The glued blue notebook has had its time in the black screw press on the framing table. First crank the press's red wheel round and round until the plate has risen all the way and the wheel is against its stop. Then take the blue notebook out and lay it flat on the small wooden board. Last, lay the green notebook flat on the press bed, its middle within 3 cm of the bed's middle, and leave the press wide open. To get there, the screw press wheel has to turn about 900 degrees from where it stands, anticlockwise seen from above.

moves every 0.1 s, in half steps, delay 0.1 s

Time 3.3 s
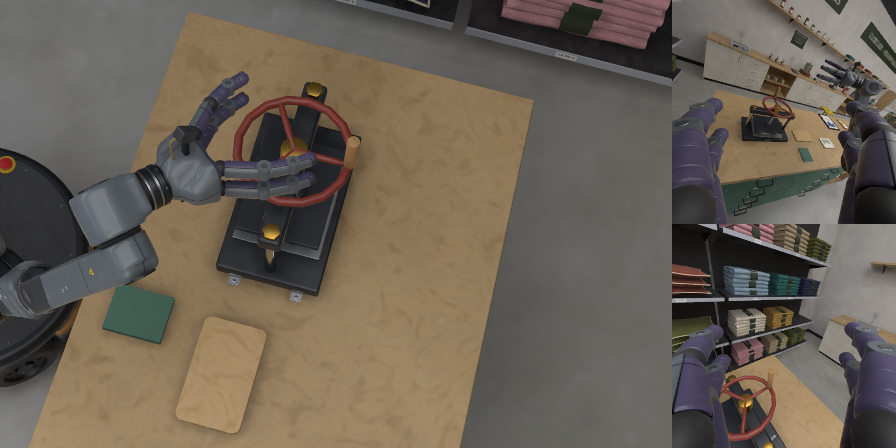C568 R505858424583513554556481419151t522413676i522587676m478587676r478413676e394939391 L424871548576517437449457426151t522588676i522412676m478412676r478588676e304940601

hold
R500496500 L500496500
R500488500e500488500 L500488500e500488500
R500476500e498476501 L500476500e497474499
R498464501e498464501 L498464501e497464499
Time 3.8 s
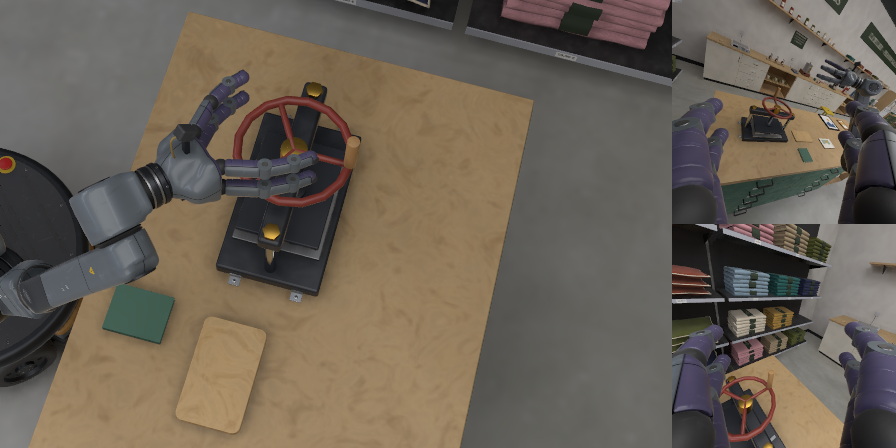C568 R505856424583513554556481419151t522413676i522587676m478587676r478413676e394938391 L424869548576517437449457426151t522588676i522412676m478412676r478588676e305939601

R498454501e501458497 L498456501e503458501
R498446501e506452494 L498446501e508452506
R500452500e505454496 L500452500e506454505
R500460500e500460500 L502460499e500460500
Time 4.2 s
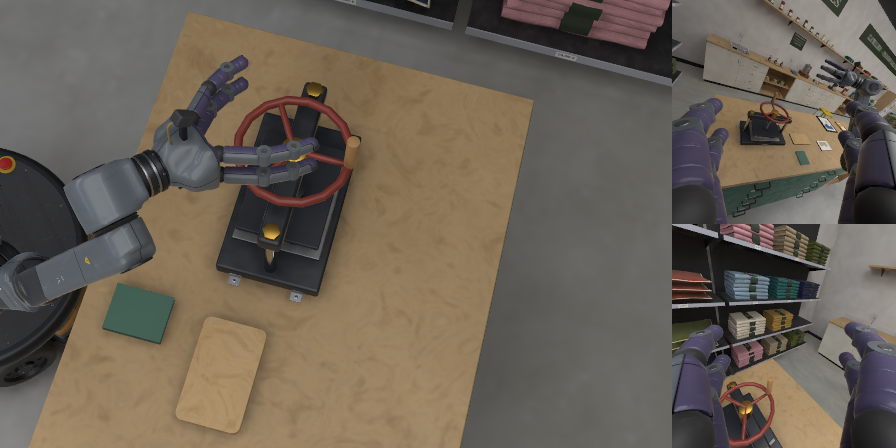C568 R505845424583513554556481419151t522413676i522587676m478587676r478413676e394929390 L423858548576517437448457426151t522588676i522412676m478412676r478588676e305929602

R500460500e499462503 L500460500e499460498
R500458500e500460500 L498458501e499458498
R500458500e500458500 L498458501e500458500
R498458501e500460500 L500458500e500460500
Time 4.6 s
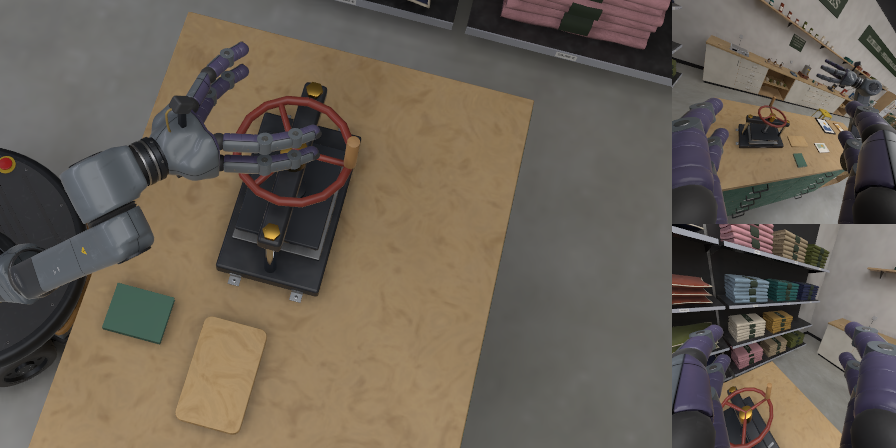C568 R505836424583513554556481419151t522413676i522587676m478587676r478413676e395920390 L424850548576517437449457426151t522588676i522412676m478412676r478588676e305920602

R500458500e500460500 L500458500e500460500
R500460500e500460500 L500460500e500460500
R500462500e498462501 L500462500e498460501
R500462500e498462501 L500462500e497462499
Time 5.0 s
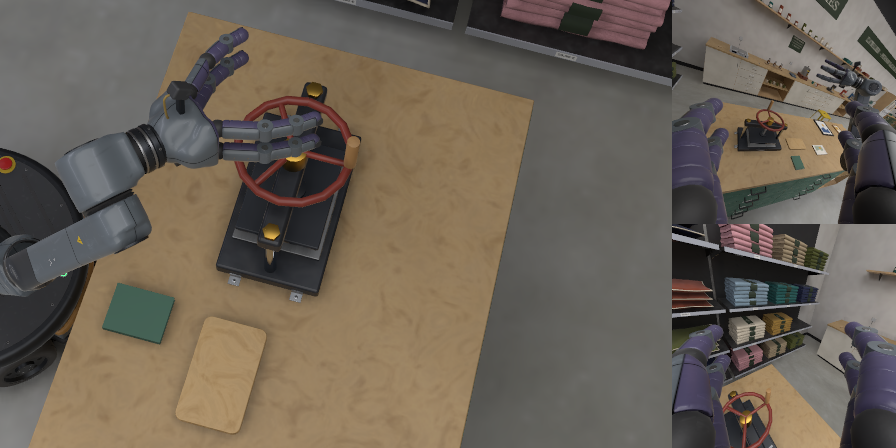C568 R505827424583513554556481419151t522413676i522587676m478587676r478413676e395911390 L424841548576517437449457426151t522588676i522412676m478412676r478588676e306911602

R500460500e500460500 L500460500e499460498
R498460501e500460500 L500460500e499460498
R498460501e500460500 L500460500e500460500
R500464500e497464503 L498464501e497464497
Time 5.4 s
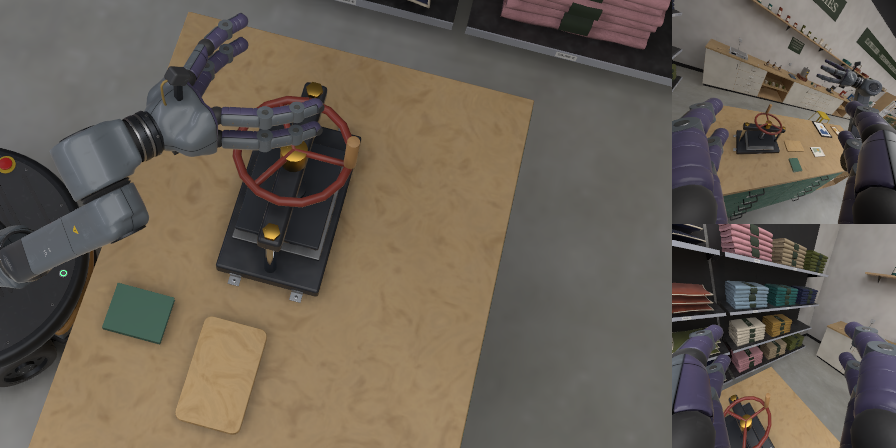C568 R505819424583513554556481419151t522413676i522587676m478587676r478413676e395902390 L424832548576517437449457426151t522588676i522412676m478412676r478588676e305902602

R500474500e494470506 L498474501e491468490
R500488500e494484506 L500488500e492482494
hold
R500498500
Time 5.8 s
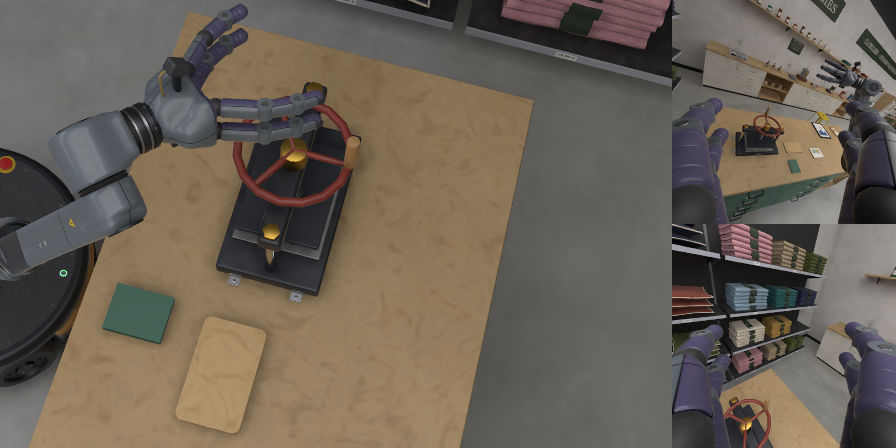C568 R505814424583513554556481419151t522413676i522587676m478587676r478413676e393896391 L423827548576517437448457426151t522588676i522412676m478412676r478588676e304896601

hold
L500498500
Rt500501500i500499500m500499500r500501500
R501514502499500503500t500509500i500491500m500491500r500509500
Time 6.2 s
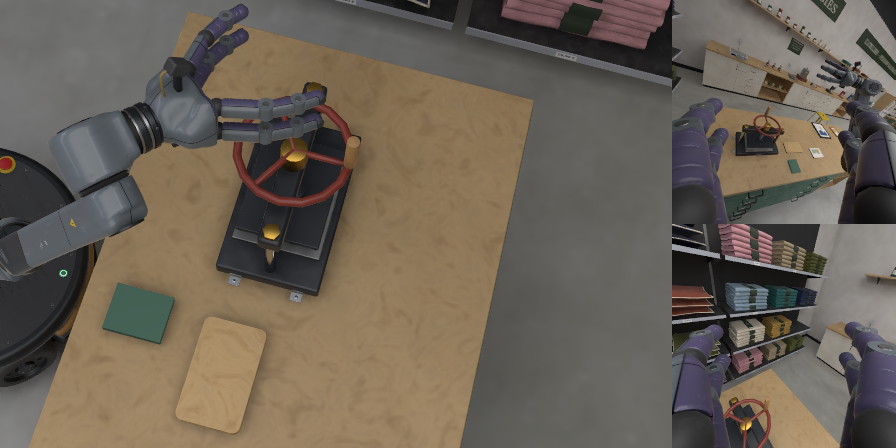C568 R505814424583513554556481419151t522413676i522587676m478587676r478413676e394896391 L424827548576517437449457426151t522588676i522412676m478412676r478588676e304896601

R506536506498502507500t500512500i500488500m500488500r500512500
R514562512496504514500t500511500i500489500m500489500r500511500
R517584516493504519500t500508499i500490499m500490499r500510499
R520596517494504521500t500505500i500489500m500489500r500511500
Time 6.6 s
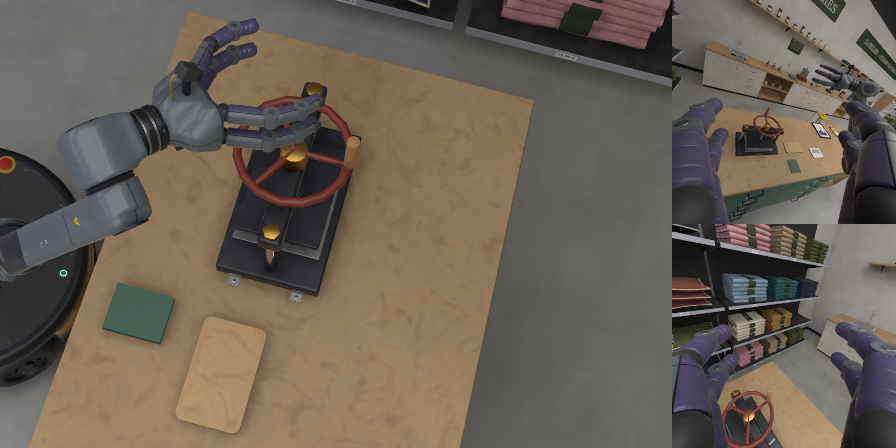C568 R507825426583520552555483418130t522425676i522574676m478574676r478426676e391897391 L423827548576517437449457426151t522588676i522412676m478412676r478588676e304896601

R520600517494504521500t500505500i500489500m500489500r500511500
R520600517492504521500t500506500i500488500m500488500r500512500e479506500
R520598517492504521500t500508500i500489500m500489500r500511500e485504498
R520598517493504523500t500508500i500489500m500489500r500511500e486500496
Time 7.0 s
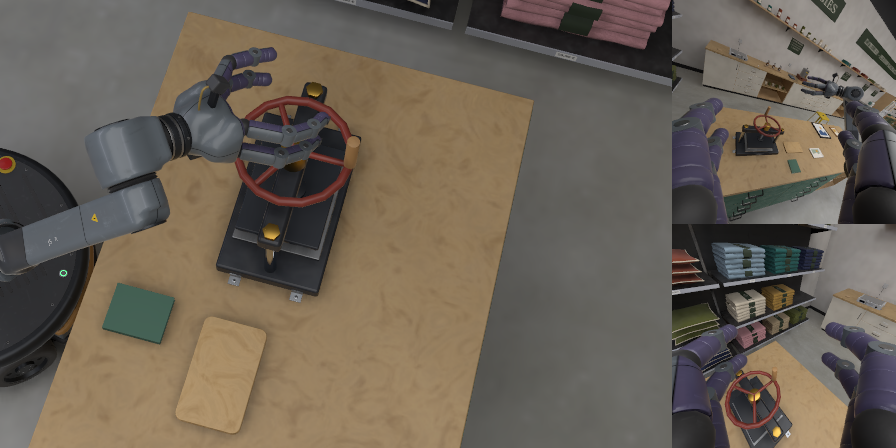C568 R512847429580535548555488417108t522433676i522560676m478560676r478440676e385899391 L423827548576517437449457426151t522588676i522412676m478412676r478588676e304896601

R520600517493506523500t500508500i500488500m500488500r500512500e490498495
R520600517492506521500t500509500i500488500m500488500r500512500e494496494
R520600517492504521500t500509500i500488500m500488500r500512500e498496494
R520598519494504521500t500509500i500488500m500488500r500512500e505494494
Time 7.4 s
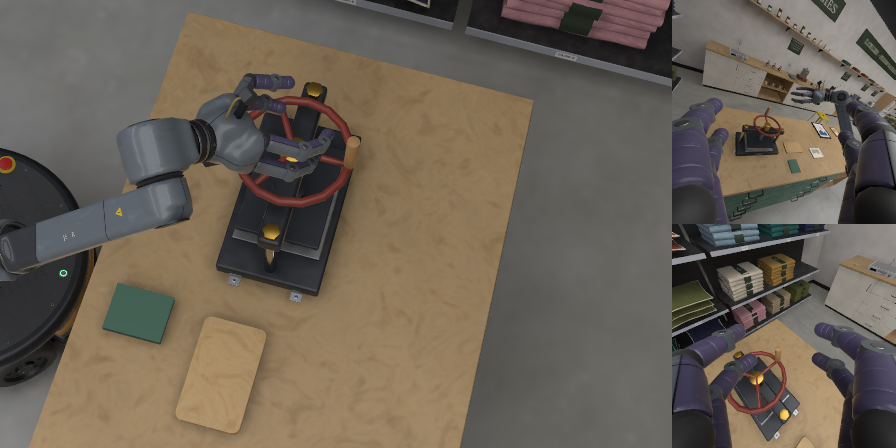C568 R516870433575551543554492416084t522444676i522547676m478547676r478453676e382899390 L424827548576517437449457426151t522588676i522412676m478412676r478588676e304896601

R522598518494506521500t500509500i500488500m500488500r500512500e509494495
R522598516492504521500t500512500i500489500m500489500r500511500e516494497
R520598517492504521500t500512500i500495500m500495500r500505500e521494500
R522598518494504521500t500512500i500496500m500496500r500504500e524494503
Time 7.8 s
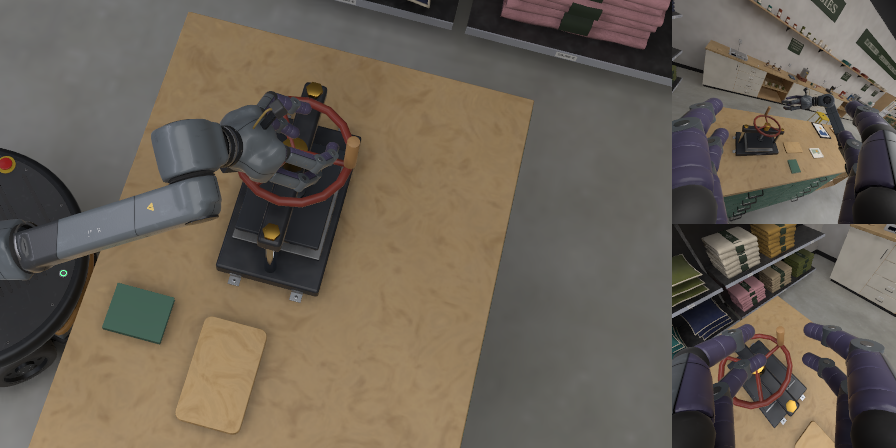C568 R521893437567564538552496415057t522457676i522533676m478533676r478467676e384898390 L424827548576517437449457426151t522588676i522412676m478412676r478588676e304896601

R527592521493504519500t500503500e529496506
R530582524494504514500t500506498i500487497m500487497r500513497e535496512
R537570526497504509500t500504500i500499500m500499500r500501500e537500518
R542556529498502507500t500507499i500492498m500492498r500508498e538500522
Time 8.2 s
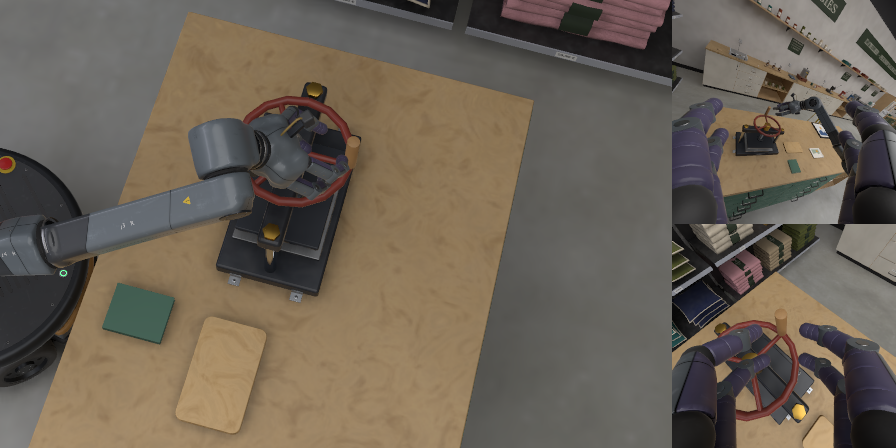C568 R527913441559574533549499413041t522466675i522526675m478526675r478474675e390897391 L424827548576517437449457426151t522588676i522412676m478412676r478588676e304896601

R545546530t500513497i500486495m500486495r500514495e539500524
R542534529t500501501i500504501m500504501r500496501e532502523
R534528523e526504523
R522516516t500494502
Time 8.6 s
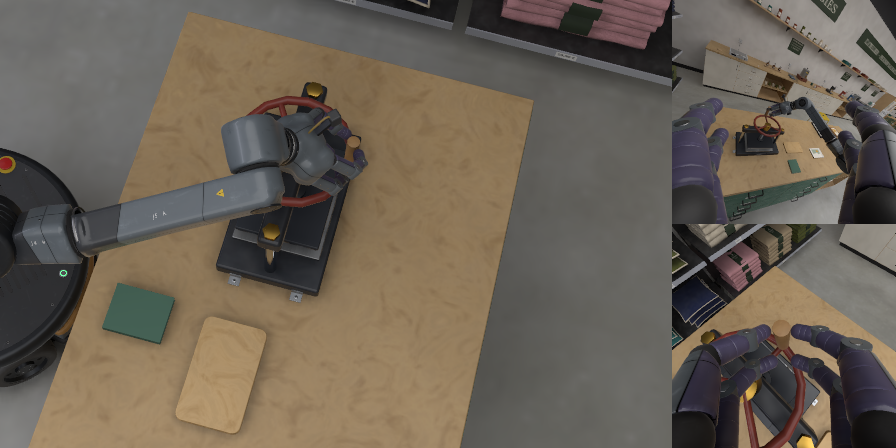C568 R536923447557576532549500413029t522473675i522522674m478522674r478478674e399897396 L424827548576517437449457426151t522588676i522412676m478412676r478588676e304896601

R509504508
Ri500502500m500502500r500498500
hold
hold
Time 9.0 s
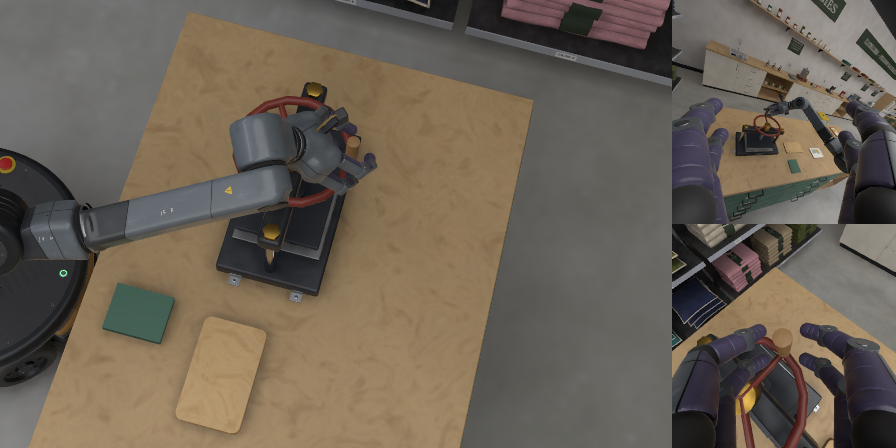C568 R538924449557576532549500413041t522469676i522530676m478530676r478470676e401897398 L424827548576517437449457426151t522588676i522412676m478412676r478588676e304896601

hold
Rt500513500i500492501m500492501r500508501
Rt500512502i500494502m500494502r500506502
Rt500512501i500493501m500494502r500506502
Rt500514499i500491500m500493501r500507501
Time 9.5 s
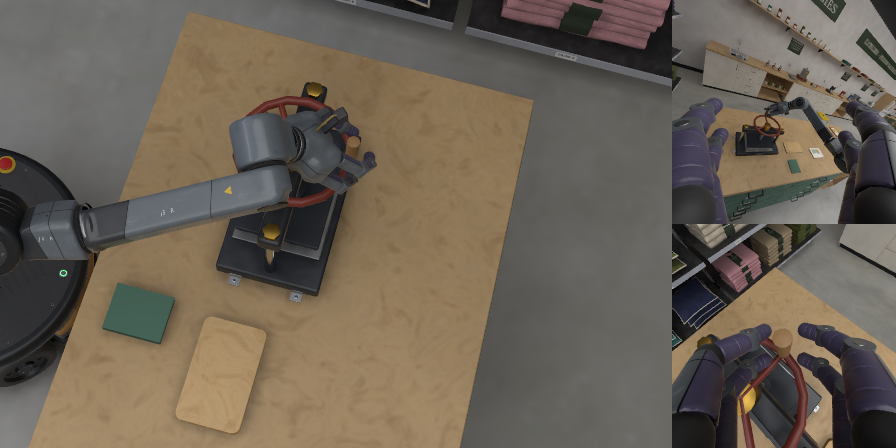C568 R539924449557576532549500413028t522479676i522526677m478526677r478474677e401897398 L424827548576517437449457426151t522588676i522412676m478412676r478588676e304896601

Ri500490499m500491500r500509500
Rt500508498i500490498m500490499r500510499
Rt500509497i500489498m500489498r500511498
Rt500511495
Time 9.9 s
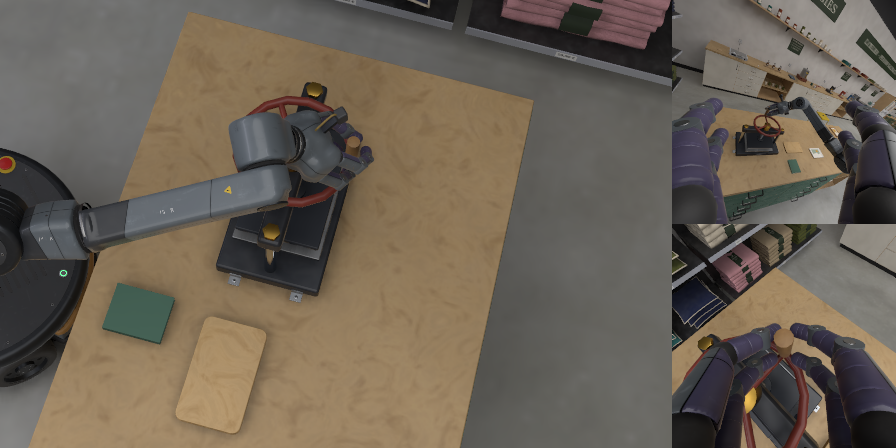C568 R538924449557576532549500413007t522489676i522516677m478517678r478483678e401897398 L424827548576517437449457426151t522588676i522412676m478412676r478588676e304896601

Rt500512494i500493499
Rt500512493i500491497m500495498
Ri500489495m500492497
Ri500488495m500489496
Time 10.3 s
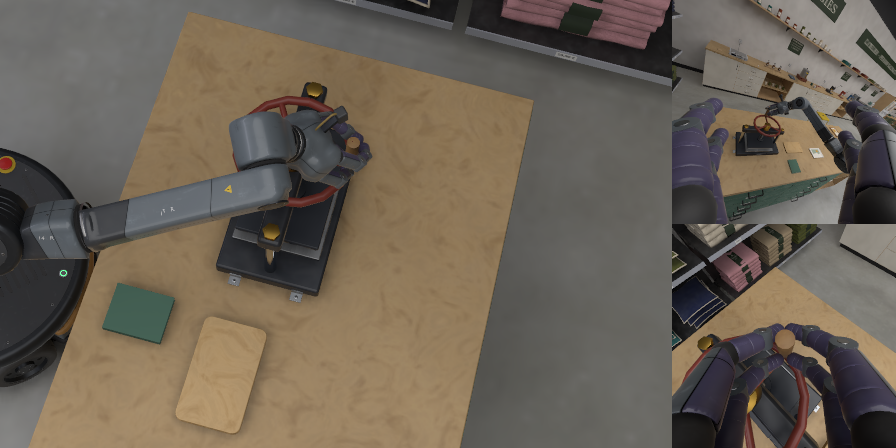C568 R538924449557576532549499413000t522493675i522510676m478513677r478490676e401897398 L424827548576517437449457426151t522588676i522412676m478412676r478588676e304896601

R500498500t499510494i500487494m500487495
R502498512t498510495m500486494r500501499
R503498530504498499500
R502498554503496497500
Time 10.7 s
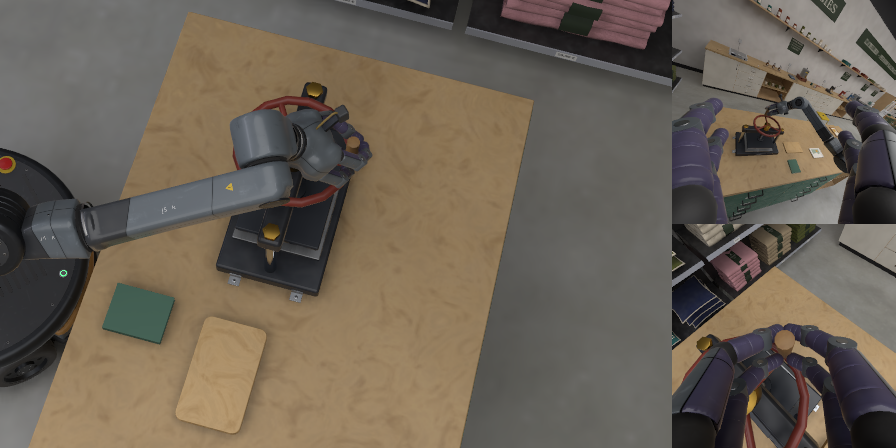C568 R539924450557576531549499413000t522492674i522508675m478513677r478490676e402897398 L424827548576517437448457426151t522588676i522412676m478412676r478588676e304896601

R497498570503494497500
R483498581504494499500e503512524
R467498583502494499500t501499501i500499499m500492498r500501501e495516525
R450498576502492499500t503498502m500488497e486516515
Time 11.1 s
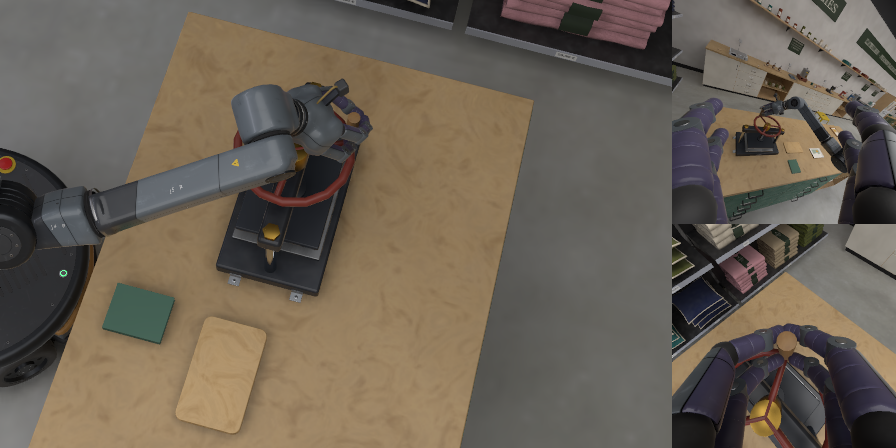C568 R538924464557575534552499415000t521494674i522507675m478515677r478490675e404898402 L424827548576517437449457426151t522588676i522412676m478412676r478588676e304896601

R438498565503492501500i500500497m500487495e476516505
R431498553503494501500t501500500i500497497m500486494e468514497
R425498542503494501500t499503498i500494496m500486494e462514491
R419500529501494502500t498505497i500489496m500486494r500500499e455512483
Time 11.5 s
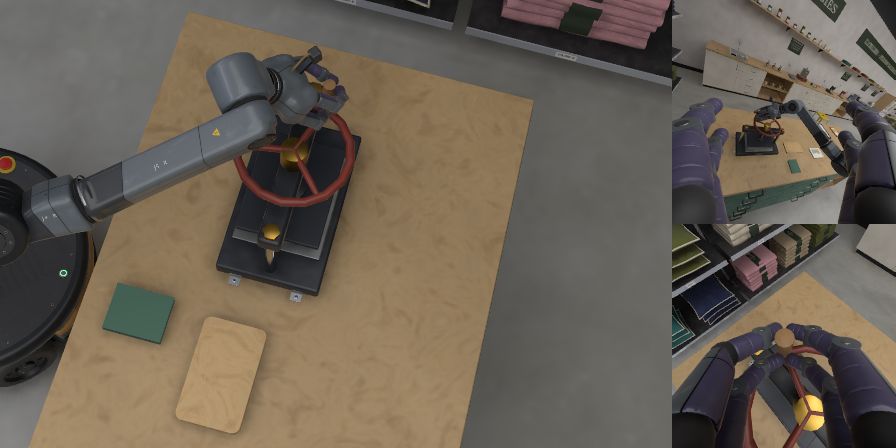C568 R526924477555575536556499417003t523490676i522512675m478511676r478490677e400901404 L424827548576517437449457426151t522588676i522412676m478412676r478588676e304896601

R415500518501496502500t499504498i500494499m500500501e449508478
R415500501501496502500t499508496i500491498m500501500r500500498e441504472
R416500486t499512495i500490498r500502498e436502468
R422500470501498504500t499513494i500489496m500498498r500502498e433498466
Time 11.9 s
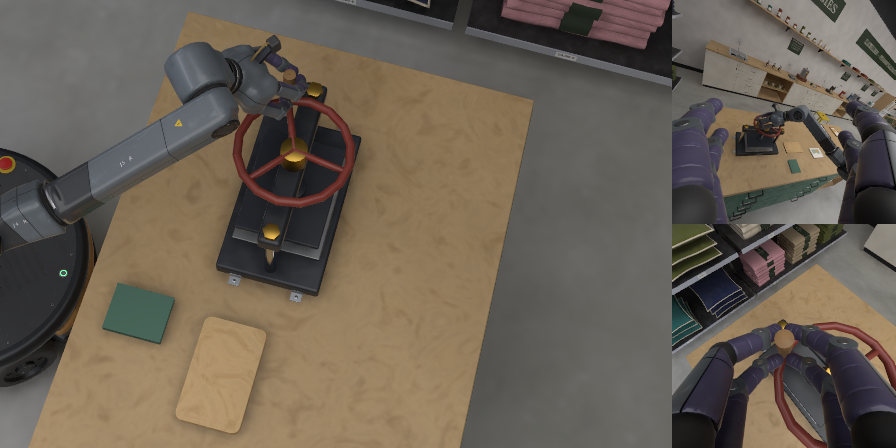C568 R509924480553576537559499419000t522490675i522509676m478512677r478490676e390902399 L424827548576517437448457426151t522588676i522412676m478412676r478588676e304896601

R428500455t499514494i500489494m500495497r500503499e431492465
R436502442499502503500i500492495m500491496r500503500e429488466
R446502433499502503500e429486467
R460500426499504503500t501499500i500501499m500493498r500501501e435486472
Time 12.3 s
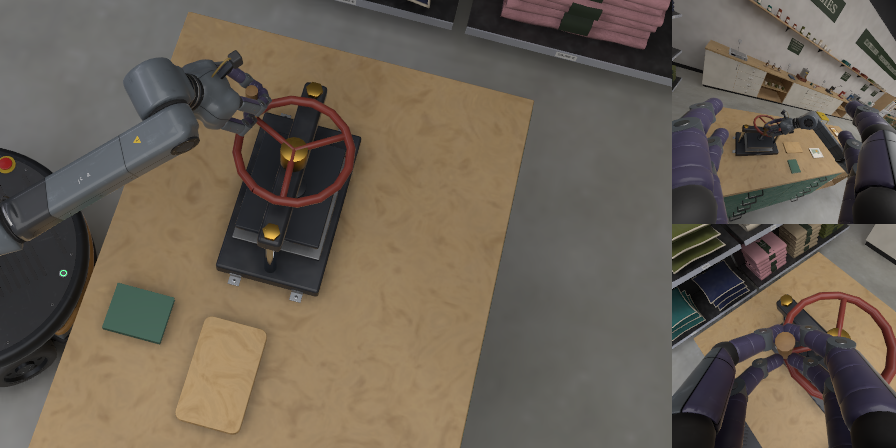C568 R494924471552577537559499419000t521493675i522508675m478513676r478490675e375901392 L424827548576517437448457426151t522588676i522412676m478412676r478588676e304896601

R471502421t502498500m500491498r500501501e443484478
R485502419501506502500t503498501i500499499m500491499r500502501e452486481
R497502417501506502500t502502499i500496498m500492499r500503500e464488486
R512502417501506502500t500507498i500494497m500495500r500505499e481490491
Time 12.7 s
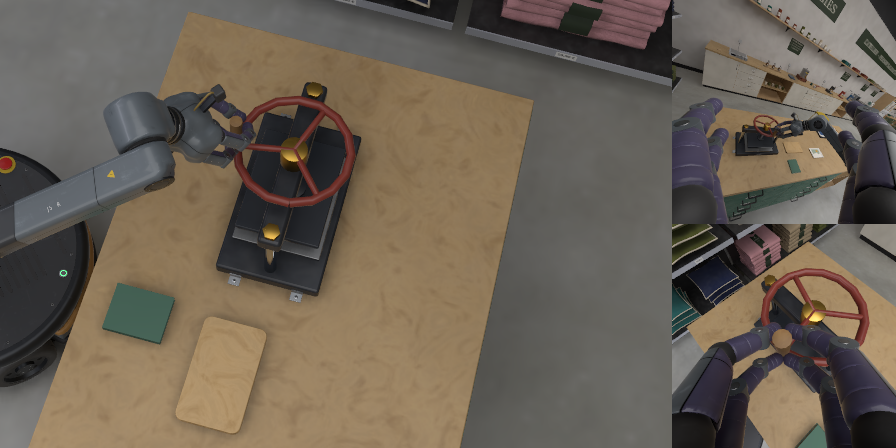C568 R489924455552578535556500417003t524487677i522510675m478507676r478489678e363898387 L424827548576517437448457426151t522588676i522412676m478412676r478588676e304896601

R527502418499508503500t498513495i500491496m500501500r500505497e496492493
R542500426498508501500t497507497i500497499m500504500r500502498e513496494
R555502433499508498500t496511496i500495499m500505499r500501498e526498496
R564502443501508497500t496512494i500494498m500505499r500501497e537500497
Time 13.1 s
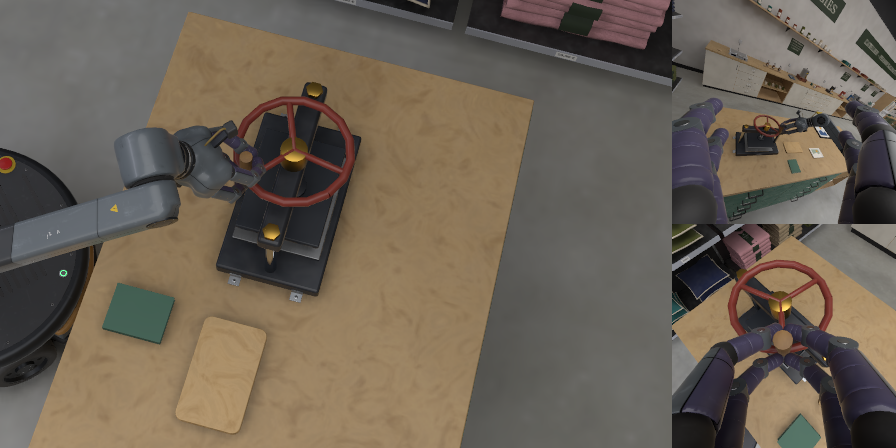C568 R495924439553579533553500415000t522490676i522509675m478510677r478490676e362896385 L423827548576516437448457426151t522588676i522412676m478412676r478588676e304896601

R569500453501508497500t497513494i500494498m500503499r500503498e548498500
R575500466501506497500t499514493m500500499r500504498e557498503
R581500477501506497500t502514493i500496498m500496499r500505500e565498507
R581500492e568496510
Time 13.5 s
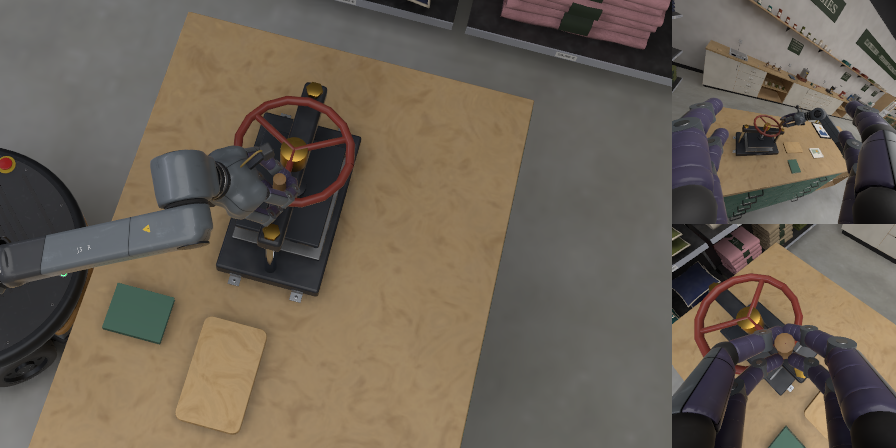C568 R511924431554578531550500413000t519493675i522508675m478514676r478490675e372896384 L423827548576517437449457426151t522588676i522412676m478412676r478588676e304896601

R581500506501504496500e569496512
R580500521t501499501i500499500m500494500r500502500e566496517
R576500535501502496500t502498501m500492500e566498524
R565500549i500498499r500503499e559498528
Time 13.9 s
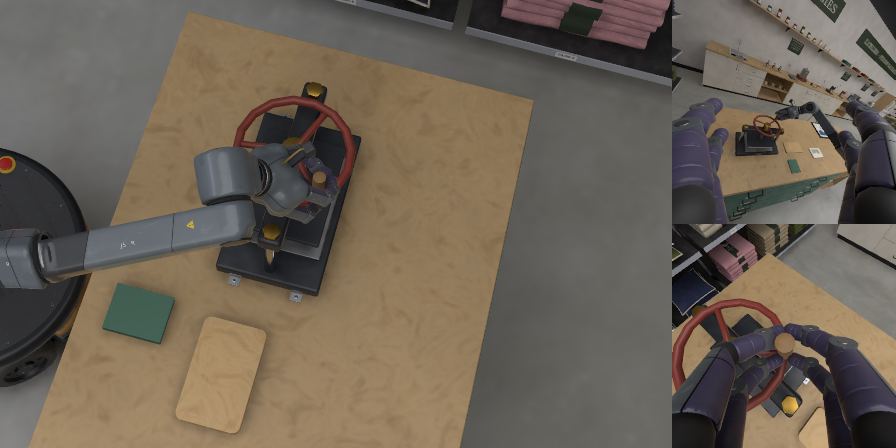C568 R527924434556577531548500412000t522493675i522509675m478514677r478489677e388895387 L423827548576517437448457426151t522588676i522412676m478412676r478588676e304896601

R554500561503500495500m500490498r500505498e551500530
R543500571503498495500t499502498m500488495r500506497e544502533
R528500577501496497500i500498499r500507497e537506532 L501500502
R513498584501496497500e528508531
